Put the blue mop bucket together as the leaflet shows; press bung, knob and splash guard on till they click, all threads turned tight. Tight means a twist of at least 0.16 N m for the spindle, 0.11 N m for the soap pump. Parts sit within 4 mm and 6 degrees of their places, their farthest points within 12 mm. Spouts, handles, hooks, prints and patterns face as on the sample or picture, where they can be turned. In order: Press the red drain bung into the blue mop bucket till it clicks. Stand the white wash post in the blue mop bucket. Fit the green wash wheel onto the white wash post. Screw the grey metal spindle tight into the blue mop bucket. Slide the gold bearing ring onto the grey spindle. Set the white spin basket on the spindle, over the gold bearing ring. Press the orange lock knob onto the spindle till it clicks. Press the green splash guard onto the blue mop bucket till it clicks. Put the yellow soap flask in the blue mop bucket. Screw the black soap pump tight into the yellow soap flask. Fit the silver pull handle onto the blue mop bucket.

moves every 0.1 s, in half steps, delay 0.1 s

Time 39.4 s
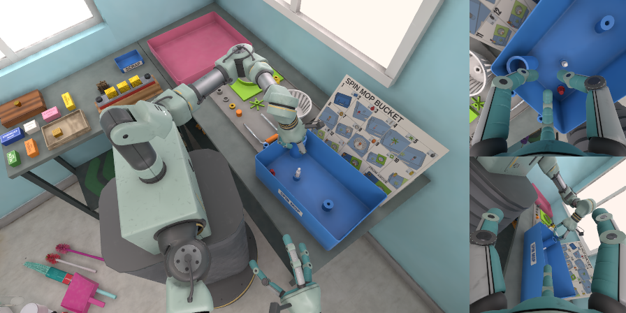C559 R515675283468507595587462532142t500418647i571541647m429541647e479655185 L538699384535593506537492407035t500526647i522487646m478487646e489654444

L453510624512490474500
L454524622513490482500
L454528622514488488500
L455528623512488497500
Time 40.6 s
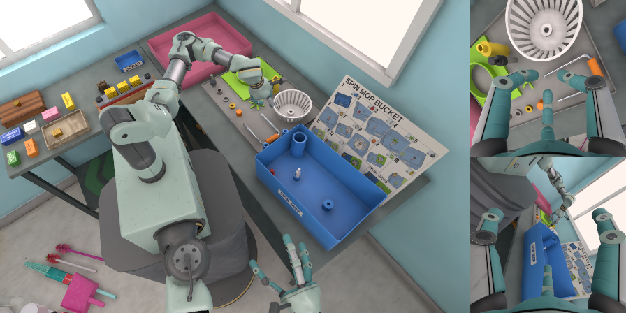C559 R515675283468507595587462532142t500418647i571541647m429541647e479655185 L517712448526595520553504415035t500526647i522487646m478487646e439658468

L462542618477492532500
L467554604474492533500
L472564586473494530500
L482566556479494522500
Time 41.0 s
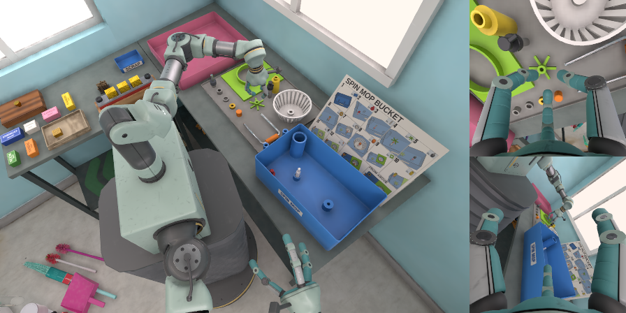C559 R514675283468507595587462532142t500418647i571541647m429541647e479655185 L510722467506600506556501417035t500526647i522487646m478487646e437660469

L490556527486496512500
L494536508494498505500
hold
L498502499
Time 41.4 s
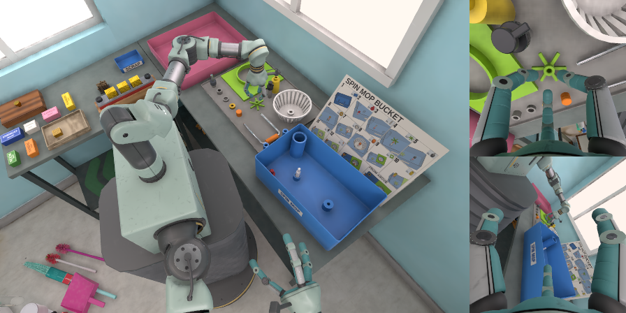C559 R515675284468507595587462532142t500418647i571541647m429541647e479655185 L509730470500600499557499418035t500526647i522487646m478487646e439662468

hold
hold
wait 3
L500498497
hold
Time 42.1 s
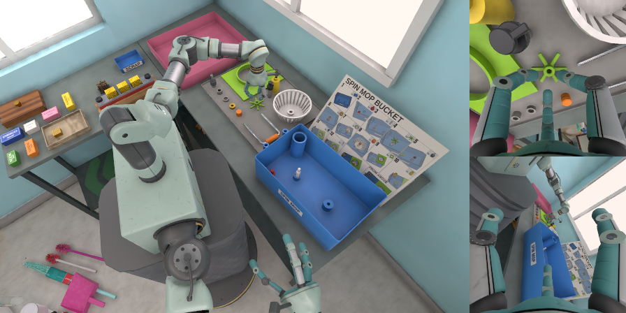C559 R515675283468507595587462532142t500418647i571541647m429541647e479655185 L509730470500600500557500418035t500526647i522487646m478487646e439662468

hold
hold
hold
L497512498
L495528496
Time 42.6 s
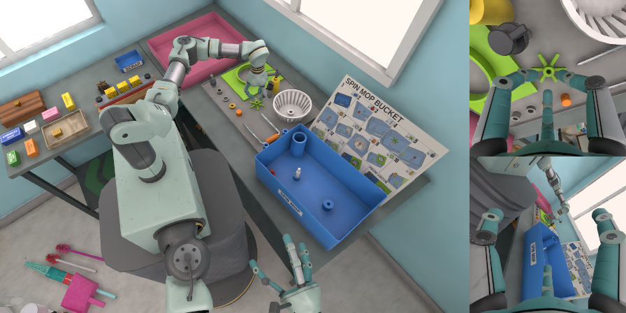C559 R515675283468507595587462532142t500418647i571541647m429541647e479655185 L509730470500600500557500418035t500526647i522487646m478487646e439662468

L495542496
L497544498
L497538498
L498530499
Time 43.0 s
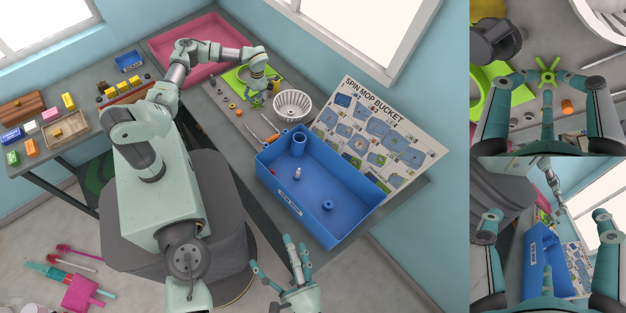C559 R515675283468507595587462532142t500418647i571541647m429541647e479655185 L509737469500600499557500418035t500526647i522487646m478487646e439665468

L498518499
hold
hold
hold
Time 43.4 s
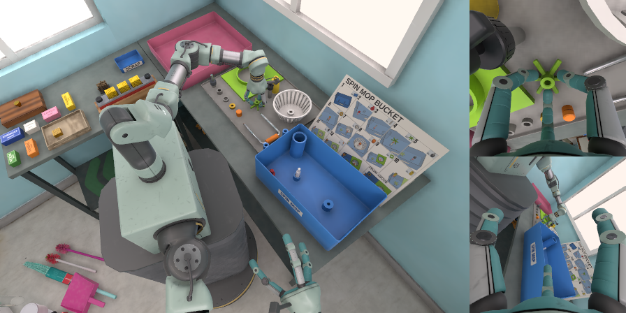C559 R515675283468507595587462532142t500418647i571541647m429541647e479655185 L509740469500600500557500418035t500526647i522487646m478487646e440667468

L497498500t500496500i497502500m503502500
Lt500495500i496502500
L497500500t500495500i496502500m503502500
Lt500495500i496502500m503502500
Lt500495500i496502500m503502500
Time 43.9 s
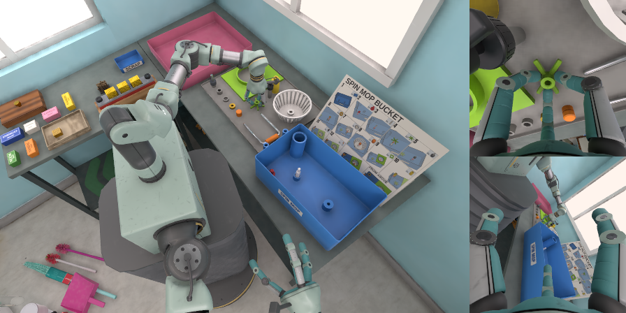C559 R515675283468507595587462532142t500418647i571541647m429541647e479655185 L509741469500600500557500418027t500520647i518489646m481489646e440667468

Lt500495500i496502500m503502500
Lt500497500i496503500m504502500
L498494499t500499500i499501500m501500500
L498478499t500491496i490507494m510506495
L498454499t500483491i480512487m519512488
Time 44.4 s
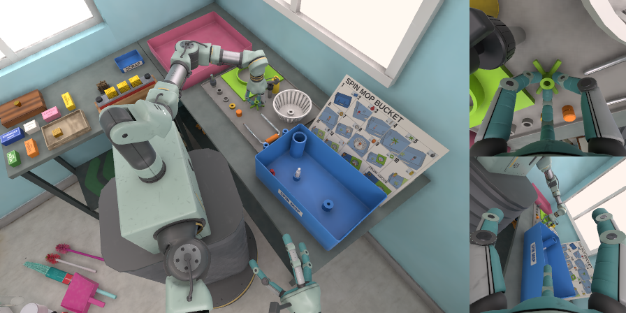C559 R515675283468507595587462532142t500418647i571541647m429541647e479655185 L509740469500600500557500418021t500517647i516490647m483490647e440667468

L501422496500504500500t500478488i475516482m525515483
L501398491500508500500t500480488
L505382479500512500500t500481489
L509378467500514500500t500487494i482513488m518512489
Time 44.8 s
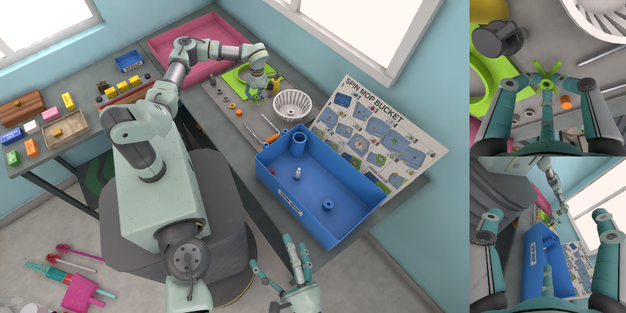C559 R515675284468507595587462532142t500418647i571541647m429541647e479655185 L509730469500600500556500417018t500514645i514490647m484490646e439663468

L517384448500514500500t500488494
L522394432500514500500i481514487m519512488
L529414412500514500500i483513488m518511489
L534434399502512501500
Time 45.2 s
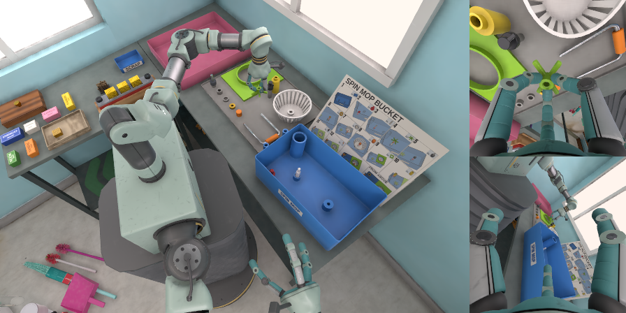C559 R515675283468507595587462532142t500418647i571541647m429541647e479655185 L512708459500600500548500412018t500515646i514490647m484490646e443653467

L538456387499512502500
L538472382499514502500
L538486379499514502500
L541492379500514500500
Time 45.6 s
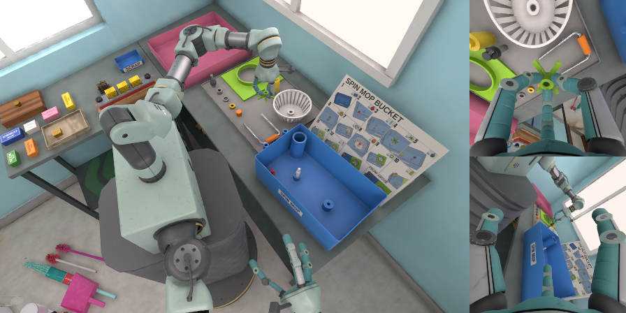C559 R515675283468507595587462532142t500418647i571541647m429541647e479655185 L519701440500600500541500409018t500515646i514490647m484490646e455650464

L539494378500512500500
L539494378498514499500
L539494378498514499500
L541494379498514499500
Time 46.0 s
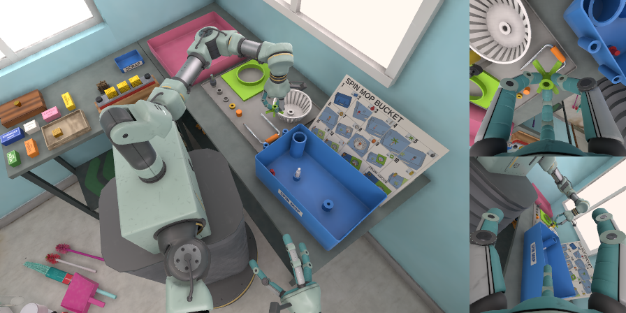C559 R515675283468507595587462532142t500418647i571541647m429541647e479655185 L526700419500600500533500406018t500515646i514490647m484490646e471650457

L541494379500512500500
L541494379500512500500
L541496379498514499500
L539498380498514499500
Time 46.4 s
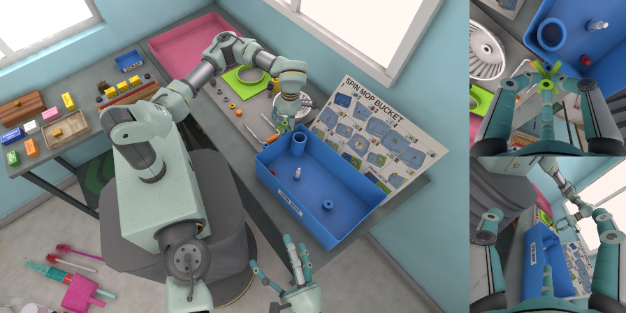C559 R515675283468507595587462532142t500418647i571541647m429541647e479655185 L534699398499600500526501403018t500515646i514490647m484490646e487649445

L539506380498514499500e581510415
L537516384498514499500t500489494i482513488m518512488e576516412
L533534396498512499500e564530418
Re504502501 L526548416498512499500e552538431
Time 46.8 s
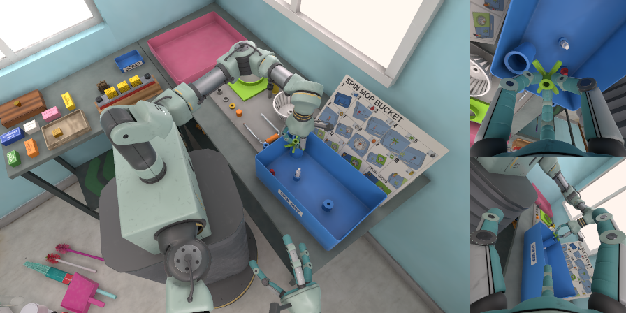C559 R515675283468507595587462532142t500418647i571541647m429541647e479655185 L541701377499600500517500401018t500515646i514490646m484490646e500651431

L516554447e533542455
L506548475e515534479
L499534494e506524492
Re506508499 Le502516497
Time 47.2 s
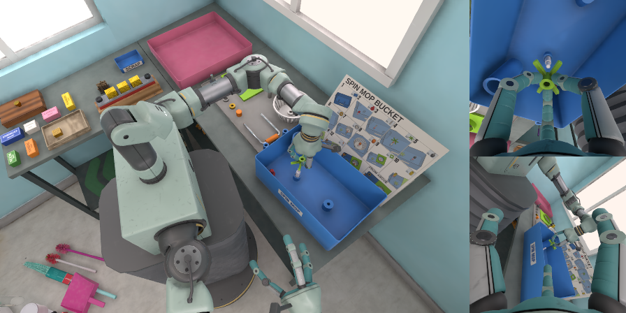C559 R515675283468507595587462532142t500418647i571541647m429541647e479656185 L544710367499600500513500401018t500515645i515490646m484491646e504657425

hold
hold
hold
hold
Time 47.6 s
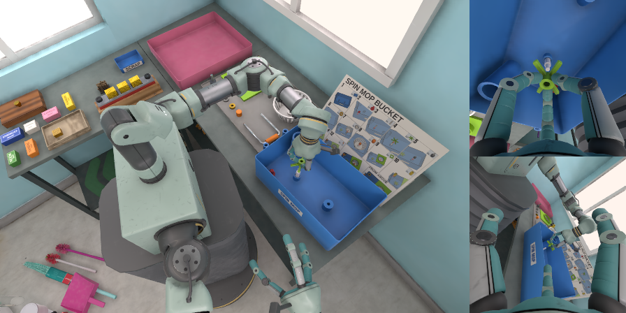C559 R515675283468507595587462532142t500418647i571541647m429541647e479656185 L544711367500600499513500401018t500515645i515490646m484491646e504658425

hold
L496498505
hold
hold
L496498502
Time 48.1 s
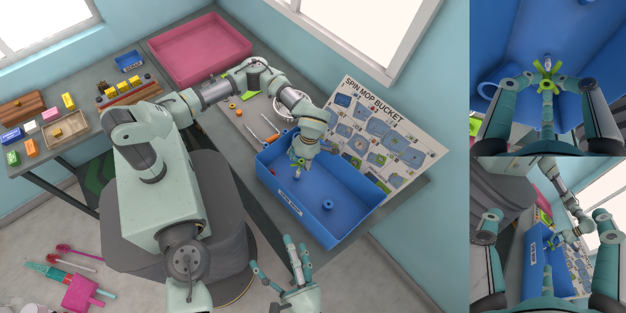C559 R515675283468507595587462532142t500418647i571541647m429541647e479656185 L544712368500600499513499401018t500515645i515490646m484491646e504658426

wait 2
L497512500512502501500
L497526498520502502500t500489495m519511488
L497536493522502504500
L497536493518500503500
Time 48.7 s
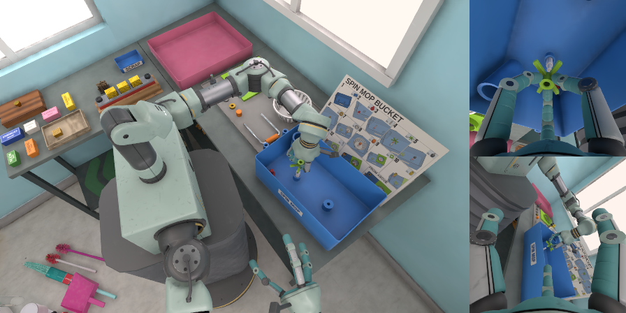C559 R515675283468507595587462532142t500418647i571541647m429541647e479656185 L544715368499600506512507401018t500515645i515490646m484491646e505657424

L497530498
L497524500
L498520503
L497516500
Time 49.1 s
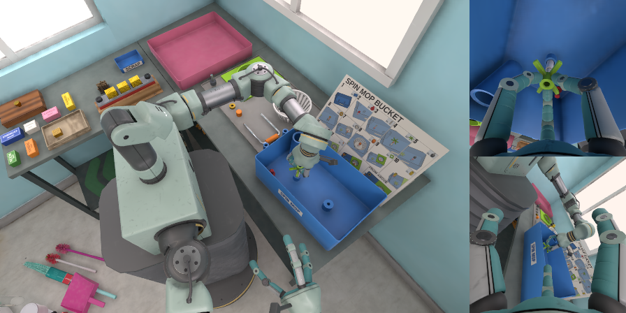C559 R515675283468507595587462532142t500418647i571541647m429541647e479656185 L544721367498599512512513402018t500515646i515491646m484491646e507659419

L497512500
L497504500
hold
hold
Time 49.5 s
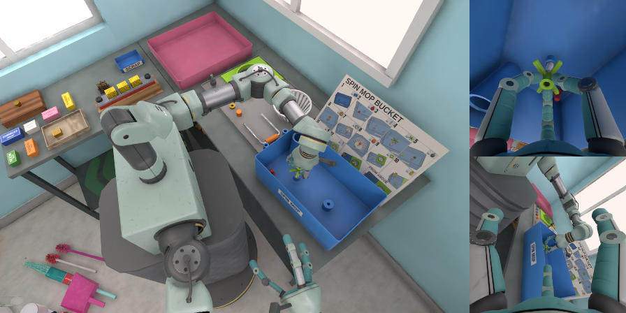C559 R515675283468507595587462532142t500418647i571541647m429541647e479656185 L544722367498599512512512402018t500515646i515491646m484491646e507660419

L496506502
L497516500t500489496i481513487
L497522500
L497520500
hold
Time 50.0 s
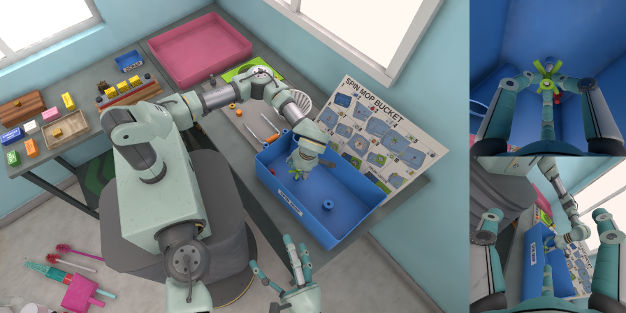C559 R515675283468507595587462532142t500418647i571541647m429541647e479656185 L544726367498599512512512402018t500516646i515491646m484491646e507662419

hold
Lt500488494i480513486m520511487
Lt500486493i478515484m523513485
Lt500484492i475516482m525514483
Lt500487494i480513486m520512487
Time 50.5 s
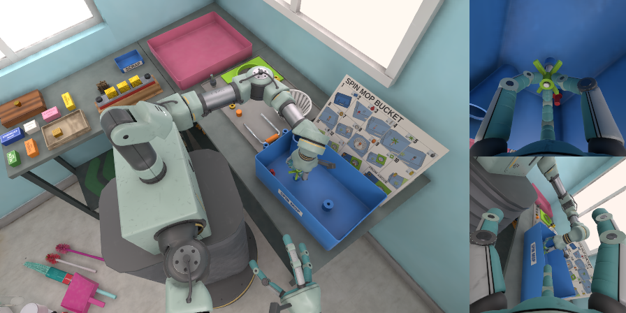C559 R515675283468507595587462532142t500418647i571541647m429541647e479656185 L544726367498599512512512402018t500515646i515491646m484491646e507663419

Lt500496498i493505496m507504496
L496498502t500501500i501500500m499500500
Lt500502500i502499500m498499500
L498494503t500503500i503498500m497498500
L499476502t500504500i504498500m496498500
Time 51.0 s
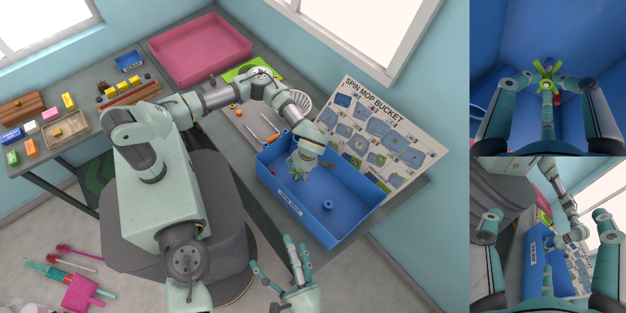C559 R515675283468507595587462532142t500418647i571541647m429541647e479656185 L544726367498599512512512402022t500517646i516490647m483490646e507663419

L498452503501496498500t500513500i509495500m491495500
L493422507500486493500i508496500m493496500e496462509
L484400518498472486500t500507500
L471398541497462480500
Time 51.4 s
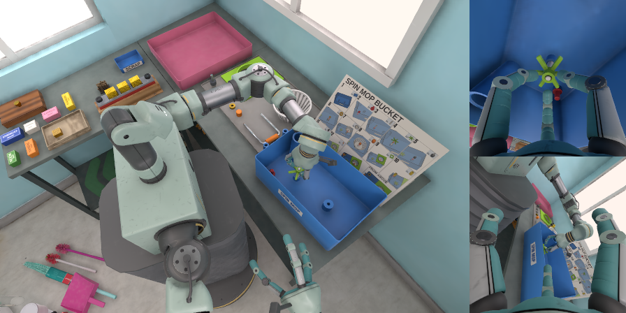C559 R515675283468507595587462532142t500418647i571541647m429541647e479656185 L544718368499599512517512402041t500529646i524485647m475485646e506657421

L458406561496458478500
L443432582496458478500
L435452594495458479500
L429476602497458480500
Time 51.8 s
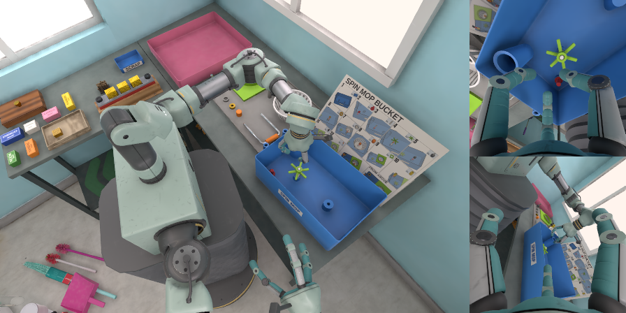C559 R515675283468507595587462532142t500418647i571541647m429541647e479656185 L537703378510599511541506409044t500530646i526485647m474485646e496651436

L429490604497458483500e410518593
Re505498504 L427502608499456484500
L427506608499456484500
L425512611501456486500
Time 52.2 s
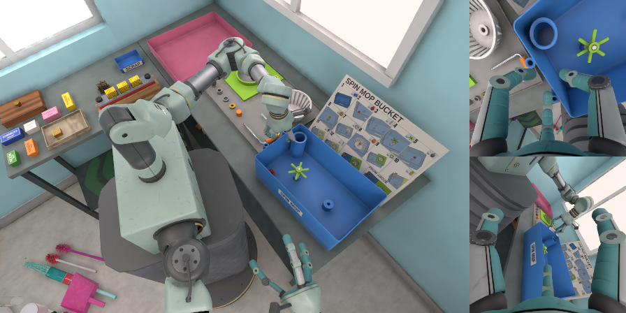C559 R515675283468507595587462532142t500418647i571541647m429541647e479655185 L525701396518598513563499423044t500530646i526485647m474485646e479655452

L425508611501456486500
L425508611499454487500
L425510611500454490500
L424510613499454492500
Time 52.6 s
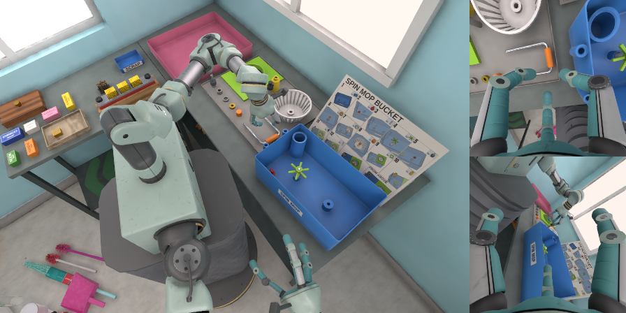C559 R515675283468507595587462532142t500418647i571541647m429541647e479655185 L513703416522596518581492442044t500530646i526485647m474485646e457657464

L425510614499454494500
L425510614498454496500
L425510614498454496500
L425508614495452496500
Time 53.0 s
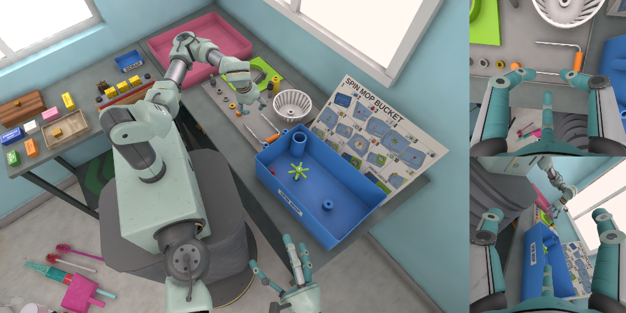C559 R515675283468507595587462532142t500418647i571541647m429541647e479655185 L500705436520595522594488467044t500530646i526485647m474485646e433658469

L425508614494452498500
L426508612493454500500
L426508612492454501500
L428510611490454500500
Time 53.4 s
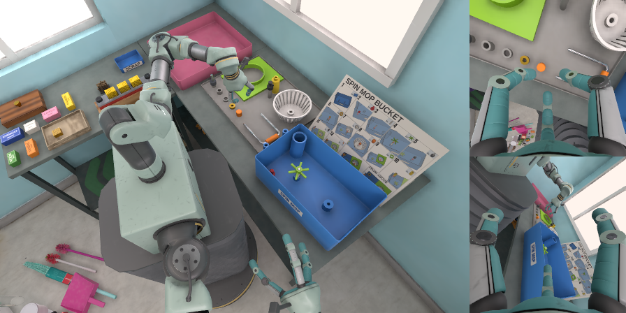C559 R514675283468507595587462532142t500418647i571541647m429541647e479655185 L489707453515596523599487492044t500530646i526485647m474485646e417658469

L428508611487454501500
L429508609487456501500
L429508609486456502500
L430510607486456502500
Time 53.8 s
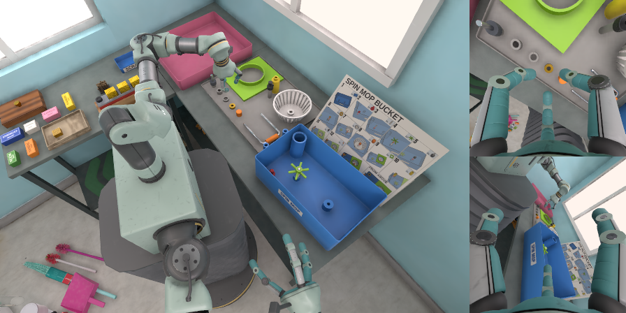C559 R514675283468507595587462532142t500418647i571541647m429541647e479655185 L475709474508598519597488523044t500530646i526485647m474485646e399655465

L431512606484456501500
L432518604484456501500
L433524602483458503500
L438540593483458503500
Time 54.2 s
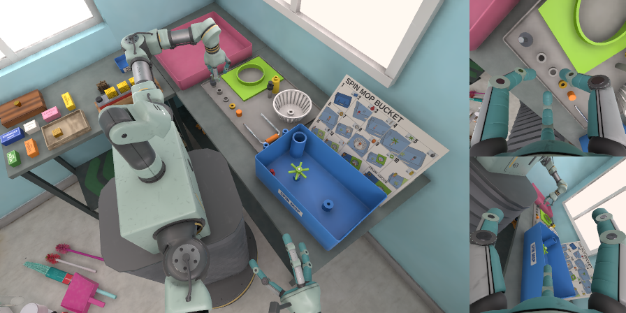C559 R515675284468507595587462532142t500418647i571541647m429541647e479655185 L463712493503599510587493549044t500530646i526485647m474485646e395654464

L447554580483460503500
L464560553489470502500
L480554528494480501500
L493534507
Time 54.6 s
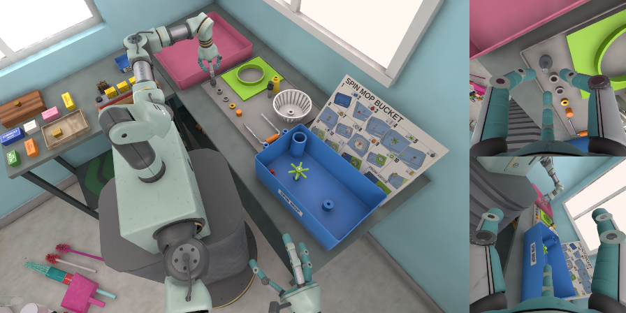C559 R514675284468507595587462532142t500418647i571541647m429541647e479655185 L454721506500600500574500567044t500530646i526485647m474485646e398655465

L497514500500496500500
hold
hold
hold
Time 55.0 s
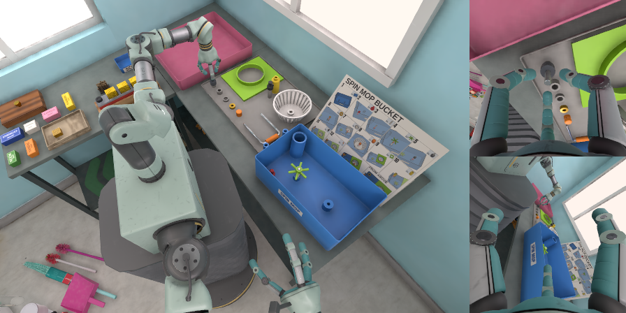C559 R514675284468507595587462532142t500418647i571541647m429541647e479655185 L454725506500600500573500569044t500530646i526485647m474485646e398655465

hold
hold
L501496496
hold
L499496494
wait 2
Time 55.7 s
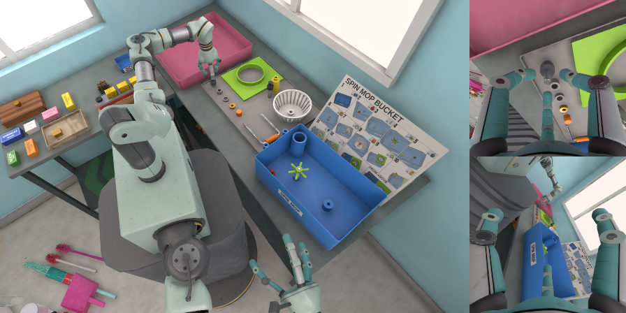C559 R514675284468507595587462532142t500418647i571541647m429541647e479655185 L454725506500600500572500569044t500530646i526485647m474485646e398655465

hold
L500516497
L500536497
L500550497
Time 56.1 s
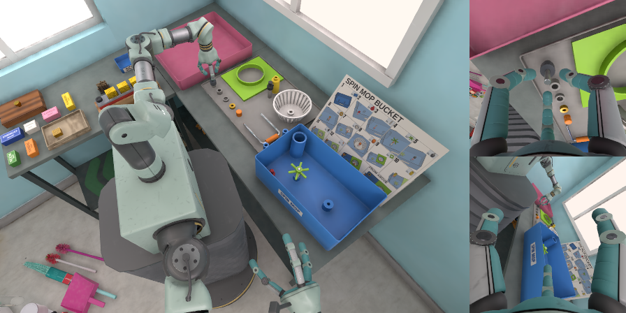C559 R514675284468507595587462532142t500418647i571541647m429541647e479655185 L454727506500600500573500569044t500530646i526485647m474485646e398656465

L498552499
L498546499
L498536499
L498520499
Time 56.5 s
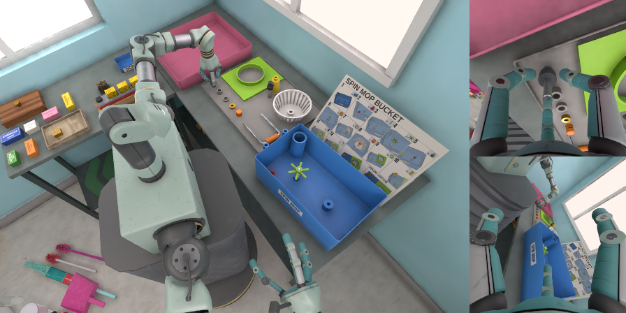C559 R515675284468507595587462532142t500418647i571541647m429541647e479655185 L454736506500600500572500569044t500530646i526485647m474485646e400657465

hold
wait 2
L498498499t500497500i497502500m503502500
Lt500496500i496503500
Lt500496500i496503500m503502500
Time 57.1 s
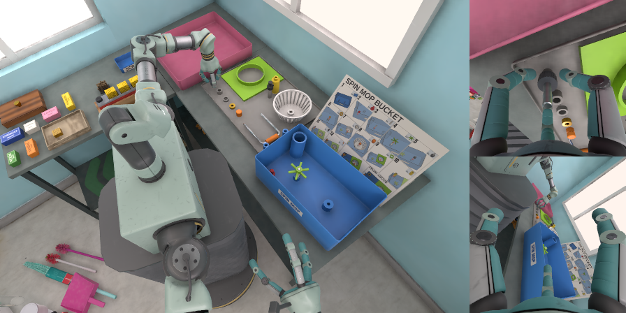C559 R514675284468507595587462532142t500418647i571541647m429541647e479655185 L454737506500600500573500569042t500529646i525485647m475485646e400657466

L500498497t500496500i496503500m503502500
Lt500496500i496502500m503502500
Lt500496500i496502500m503502500
L498498499t500496500i495502500m503502500
